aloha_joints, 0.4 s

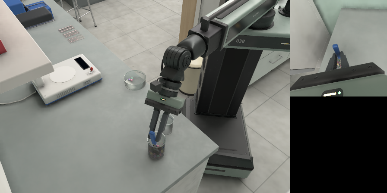R joints 36 58 12 -56 -20, 659 -386 130, 55 -19 -82, -32 -95 0, 15. Torso joints 719. Camera 1092 -348 767, -68 -11 -72, -14 99 -1
[0.624, 0.058, 0.201, -0.986, -0.357, 0.13, 0.719]

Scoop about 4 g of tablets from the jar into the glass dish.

[0.624, 0.058, 0.202, -0.986, -0.357, 0.00, 0.723]
